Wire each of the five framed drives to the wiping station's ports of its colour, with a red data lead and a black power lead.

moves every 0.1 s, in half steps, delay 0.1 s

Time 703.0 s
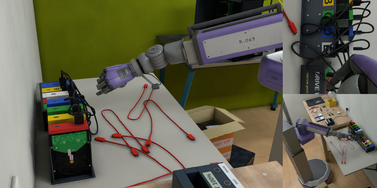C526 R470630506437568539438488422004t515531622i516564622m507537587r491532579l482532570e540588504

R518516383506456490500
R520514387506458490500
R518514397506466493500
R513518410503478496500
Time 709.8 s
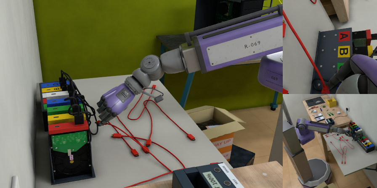C526 R474637475444579524456496410000t515538622i516564622m507533573r492529566l483531559e535588488

R494436529459524469500t501513495i501489498m500500498
R488440532459524469500t502514494i502486497
R484446532459524469500t502515494i503484496
R479450534458524467500t502513495i502487497m500500499
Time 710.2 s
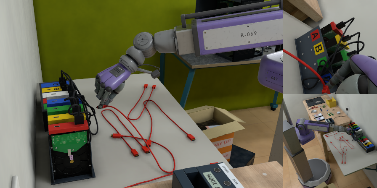C526 R474625480465594507440484421000t515539622i515564622m507533571r492529565l483531557e529576497

R475452536458524467500t501508497i501493498r499500498
R469454537458524467500t501507498i500493499
R464456537458526467500
R458460537458526467500m500500501r500500499
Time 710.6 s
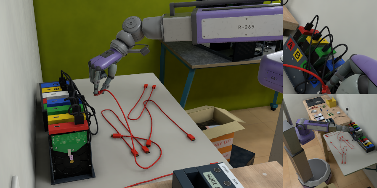C526 R471616485484598486426479436000t515539622i516565623m507533570r492529564l483531557e520569509

R453462537461524468500
R444466535461522470500
R436472532462522471500
R422478528467520476500
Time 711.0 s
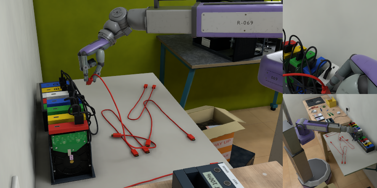C526 R461608493502590457411482458000t515538622i515564622m507533571r492529564l483531557e507567521

R410484525473516480500
R398500519485510487500
R398518513
R410548502t502510496i501492499
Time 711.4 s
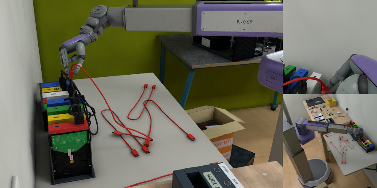C526 R447604497509580441405489470000t515538622i515564622m507533571r492529564l483531557e489568530

R430570497t502512495i501490498m500500499
R455584494t503514494i502488497
R476578496t502515493i502486497
R494566496t503517493i503484496r500500498
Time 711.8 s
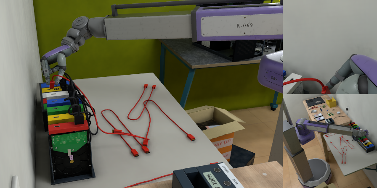C526 R429617498510580440405490471000t515539622i515564622m507533571r492529564l483531557e474578531

R499550498i503483495
R502528499t502514494i502485496
Rt501509496i500491498m500500499
Rt501507498i500493499
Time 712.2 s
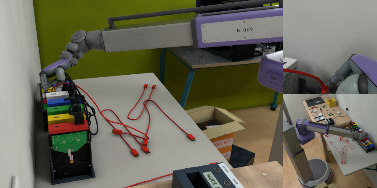C526 R428628497509580440405489471000t515540622i516564622m507533570r492529564l483531557e473588531

Rm500500501r499500499
hold
Rt502508497
hold
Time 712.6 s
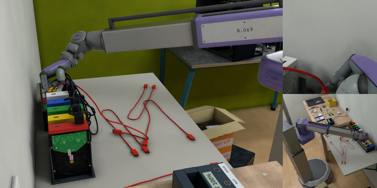C526 R428628497509580441405489471000t514538622i515564622m507533571r492529564l483531557e473588531

R502500499495500498500
R501506502485500492500
R501512502481500487500
R500510500487500491500
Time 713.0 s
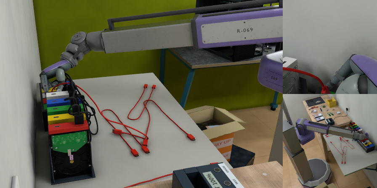C526 R428628497510579439405489471000t515538622i515564622m507533571r492529564l483531557e472589532

R502506499t501510497i501492499
R502504499
R501506502505500502500
R500504504516502506500t501511496i501491498
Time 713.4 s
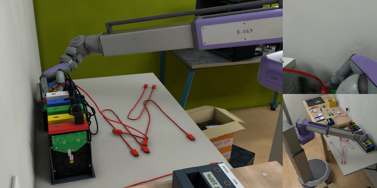C526 R428630497514573433404492472000t515539622i516564622m507533571r492529564l483531557e471592534

R500502504527502510500t501513495i502489498
R502500499534502511500t501514494i502487497m500500499
R502498495536502510500t501516493i502484496
R504498494536504510500t501517493i502483496
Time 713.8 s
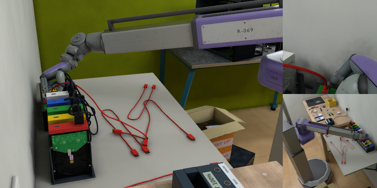C526 R428631498510581442404492472000t516539622i516564623m507533571r492529564l483531557e473589530

R503498496530504508500t502519492i503481495
R503500496518502505500
R501502497
hold
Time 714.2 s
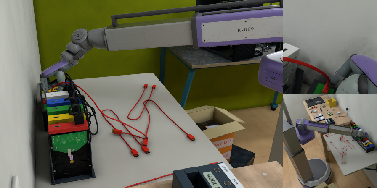C526 R428630498504592461404492472000t516540622i517564623m507533570r492529564l483531557e476584523

hold
R502502499
hold
hold
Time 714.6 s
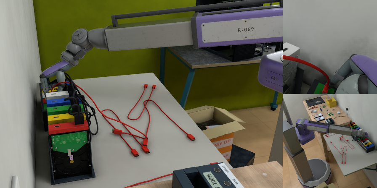C526 R428631498504592461404492472000t516540622i517564623m507533570r492529564l483531557e476584522

hold
hold
hold
hold
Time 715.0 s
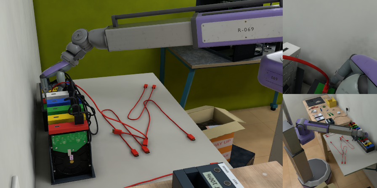C526 R428631498504592461404492472000t516540622i517564623m507533570r492529564l483531557e476584522

hold
hold
hold
hold
hold
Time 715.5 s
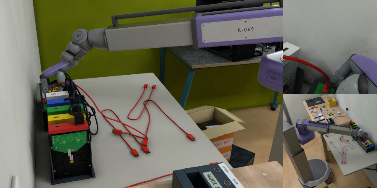C526 R428631498504592461404492472000t516540622i517564623m507533570r492529564l483531557e476584522

hold
hold
hold
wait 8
R500502500t504523489i502477493
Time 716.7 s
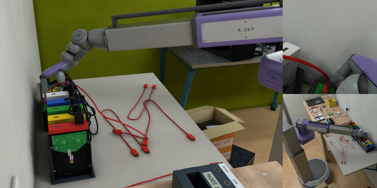C526 R428631498504592461404492472000t515540622i517564623m507533570r492529564l483531557e476584522

R500504500502502499500t506534480i505465485m500500501
R500504500503504496500t507538475i507460481
R500504500505502491500m500499500
R500504500505502487500i508460481m500500499
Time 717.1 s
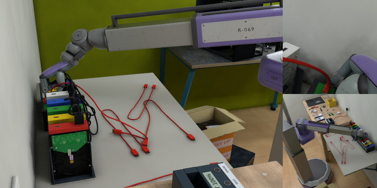C526 R428631498504592462404494474000t516540622i516563622m507533571r492529564l483531557e476584522

R500504500506502484500
R500504500505502487500
R500504500504500489500
R502506499504496494500
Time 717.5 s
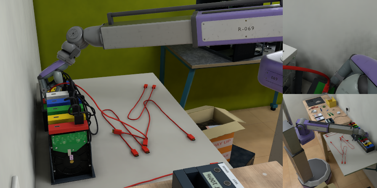C526 R427631498511593464403502475000t516541622i516564622m507533570r492529564l483531557e472581520

R500506500501494497500
R503506501500492500500
R503508501
R503508501501500502500
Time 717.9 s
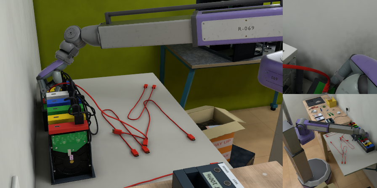C526 R427631498514593465404504471000t517541622i516564622m507533570r492529564l483531557e470581521

R503508501501504502500
hold
R504508500500502500500
hold
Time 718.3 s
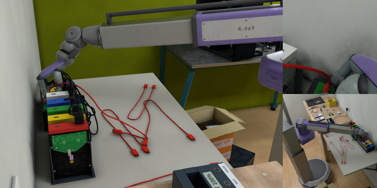C526 R427631498512593464404502472000t517541622i516564622m507533570r492529564l483531557e471581521

hold
hold
R503506501502496499500
R505508502502492499500
R508510503t505537476i508459480
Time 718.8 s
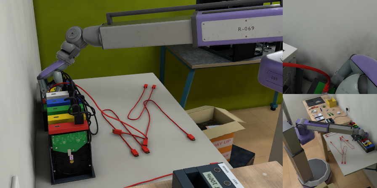C526 R427631498512593464404502472000t517541622i516564622m507533570r492529564l483531557e471581521

R508512503
R504514500
R500516500
R501518497
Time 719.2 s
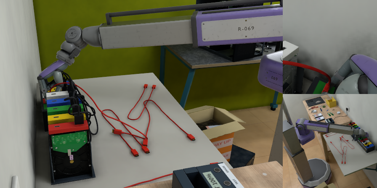C526 R428631498513593465405502470000t517541622i516564623m507533570r492529564l483531557e471582522

hold
R505518497
R509518500
R509518500
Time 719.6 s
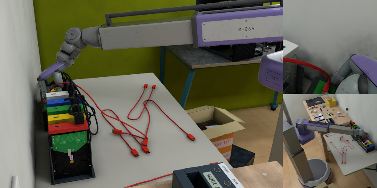C526 R428632498513593465405502470000t517541622i516564623m507533570r492529564l483531557e470583521

R507520501
R504520500
R502522499
hold
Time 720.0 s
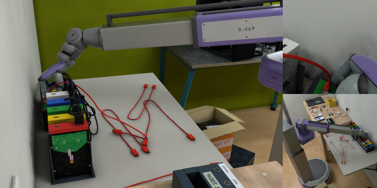C526 R428633498512593465405501470000t517543621i516566623m507533570r492529564l483531557e471583522

hold
R501514497
R502508499
R502502499
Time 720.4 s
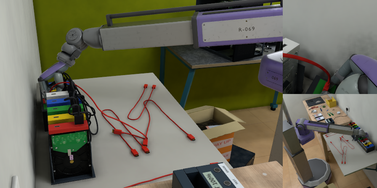C526 R428633498513593465405501470000t518543621i516566623m507533570r492529564l483531557e471583522

R502498499
R502496499
R502496499
Rt504533479i507460483r500500498
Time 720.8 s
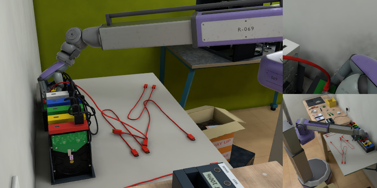C526 R428632498513593465405502469000t517543621i516566623m507533570r492529564l483531557e471582521

R503496501t503526486i506468489m500499499l500500499
Rt501518491i503477493r500500497
Rt502519490i504476493r500500498
Rt503523488i505472491
R501498502t501512495i502485497r499500500
R500500500t500500501i500499500r500500501
R499500498t500499500i500501500
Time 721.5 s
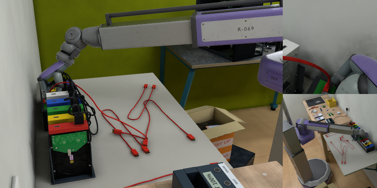C526 R428632498514593465405503469000t517541622i515566623m507532570r492529563l482531556e471582521

hold
R499500498t500500499i500501500
Rt500500499i500502500r500500499
R499496498t500496499i500505500m500500501r500500501l500500501
R500490500t499490499i500506500m500501506r499501505l500500506
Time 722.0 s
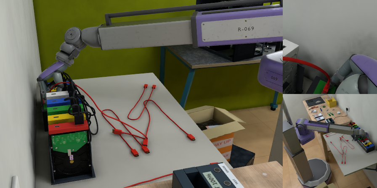C526 R427632498514593465405503469000t517539622i515567623m507532569r492529564l483531556e470582521

R499480503t499487500i500503500m500500509r499501506l500500510
R498468505t499491501i499500500m500502511r499502511l500500506
R496454511t499497501i500498500m500501505r500501507l500501508
R495438513i500497500m500501503r500501506
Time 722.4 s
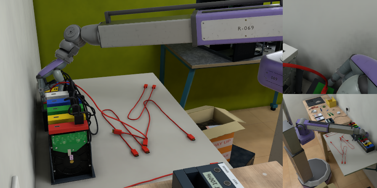C526 R427629498514593465405503469011t516527621i515572623m507532578r492530571l482531563e470580521

R497444512i500497500m499501503r500501503l500502506
R499466507i500497500l500501502
Rm500501503l500501502
Rm500501503
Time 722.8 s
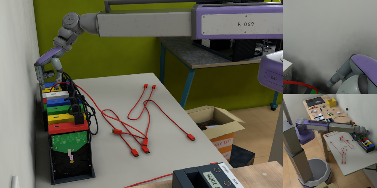C526 R426620500514593465405503469010t515527622i515569623m506534582r492531578l482532569e469571523

Rm500501503
R502496499t500502500i500497500m500502503l500500501
R505484502t500505500i501494499
R511472506t500505500
R521468512t500505500
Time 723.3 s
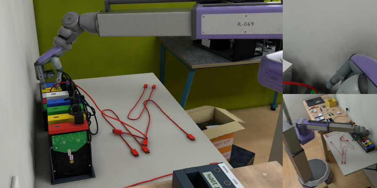C526 R426619500514593465405503469007t515529622i515565623m506536586r492531578l482532570e469571524

R528472518i500501500
R536478525i499503501
R541484527
R541490525i500501500
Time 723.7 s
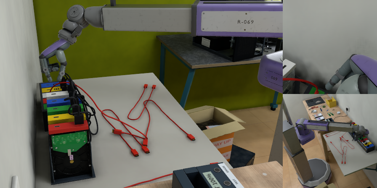C526 R431614504514593465405502470002t515533622i516564622m507536587r492531578l482532570e474566526

R534494521i501498500
R524496518t500504499i500497500
R516496510t501517493i502485496m500499497r500499497l501500498
Rt500499500i500502500m499500500r499500500l500500501
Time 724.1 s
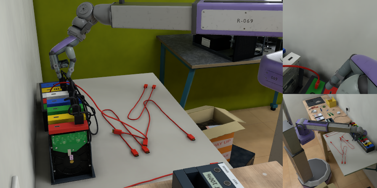C526 R438612508513593465405502470001t515534622i516563622m507536587r492531578l482532570e480565530

Ri500502500m500500501
R503498501t499492503r500500501
hold
hold
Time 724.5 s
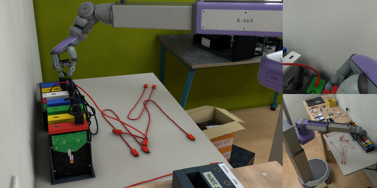C526 R438612509514593465405503469000t515535622i516562622m506536587r491531578l481532570e481565530

hold
B499502500
B496512500
B492523500
B490527500
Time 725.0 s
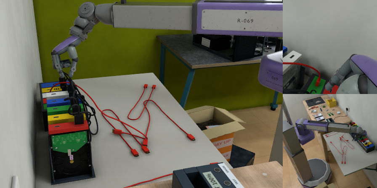C526 R439613508514593465405503469000t515534622i516562622m507536587r491531578l481532571e483565529

B493519500
hold
hold
hold
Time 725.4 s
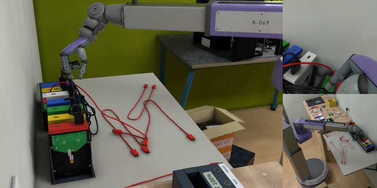C526 R448612502513593465405502469000t515534622i516562622m507536587r491531578l481532571e490565524

hold
hold
hold
hold
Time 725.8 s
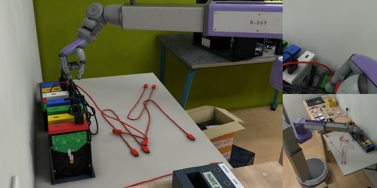C526 R447612503514593465405503469000t515534622i516562622m507536587r491531578l481532571e489565525

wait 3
R509468496502498504500
R516436492505494506500
R532408483514482516500
R544404475524472527500
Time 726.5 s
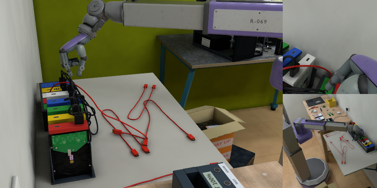C526 R447609503513593466405502469000t515534622i516562622m507536587r491531578l481532571e491560524

R557414466532462536500
R563434464535458541500
R565462465537456540500
R567486464537456540500
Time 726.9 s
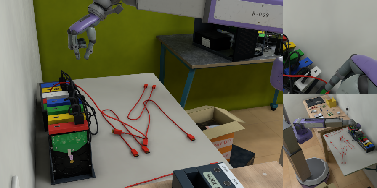C526 R457591498497599487416490446000t515534622i516562622m507536587r491531578l481532571e504546515

R570510465537456542500
R570530465536456543500
R569554468535456541500
R566574467537456540500
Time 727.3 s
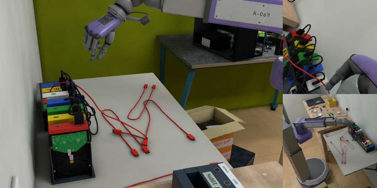C526 R468590492473596506436487424000t515534622i516562622m507536587r491531578l481532571e523548506

R563592470536458538500
R556604474531462534500
R548612480526468527500
R541616483523474525500
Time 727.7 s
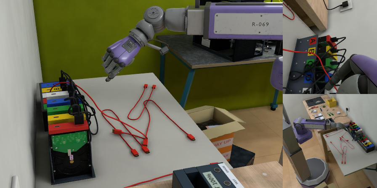C526 R480608485443580516467495406000t515534622i516562622m507536587r491531578l481532571e540565499

R533616486517480518500
R527616487513484514500
R520604491508490507500
R514590493
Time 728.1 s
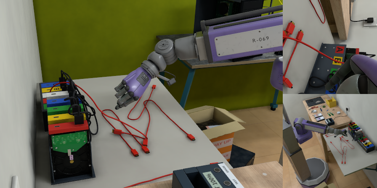C526 R486628483431570516480503402000t515534622i516562622m507536587r491531578l481532571e548585497

R509570496
R504554498
R502530499
R500510500500500500500
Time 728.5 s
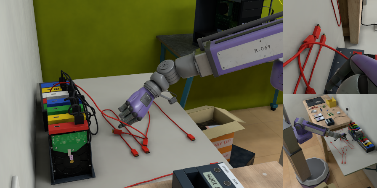C526 R488646481428568516483505402000t515534622i516562622m507536587r491531578l481532571e549597496

hold
hold
hold
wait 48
R497502508500498500500
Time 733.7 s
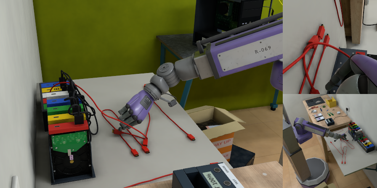C526 R488647481428568516483505402000t515534622i516562622m507536587r491531578l481532571e549598496

R492502517500494500500
R489504523500492500500
R488504521500494500500
R491508513500496500500
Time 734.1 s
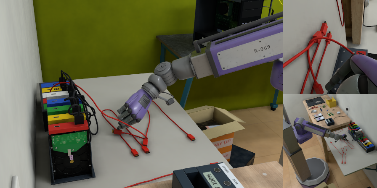C526 R487648484428568513487505401000t515534622i516562622m507536587r491531578l481532571e547599499

R496512506
R500512500
R502510499
R501504497
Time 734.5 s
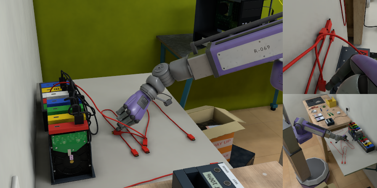C526 R486650485428568512488505401000t515534622i516562622m507536587r491531578l481532571e545601501

R500502496
R498500492
R499498489
R499500487
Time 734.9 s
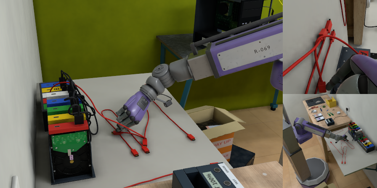C526 R486650484428568512488505401000t515534622i516562622m507536587r491531578l481532571e545601501

R499504485
R499508485i500498500
R499508485
R499508485i500499500
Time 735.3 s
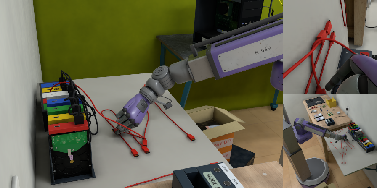C526 R485651482428568512488505401000t515534622i516561622m507536587r491531578l481532571e545602498

R499508483i500501500
R499508487
R499508494
R500510500t502501499
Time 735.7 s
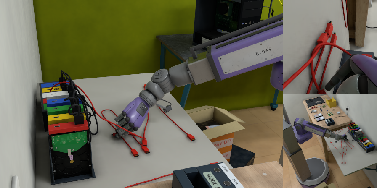C526 R485653479428568512488505401000t513533622i516561622m507536587r491531578l481532571e544603496

R501510502
R500512500
R500510500t502501500
hold
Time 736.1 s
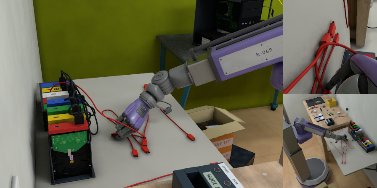C526 R485654479427568512488505401000t515534621i516561622m507536587r491531578l481532571e544605496

Rt502514495i501493498m500500498r500500498l501500499
Rt504531484i504475490m500498496r500499496l502499497
Rt507541472i508460478m500498496l502499496
Rt506534477i509460477m500498496r500499496l502499496
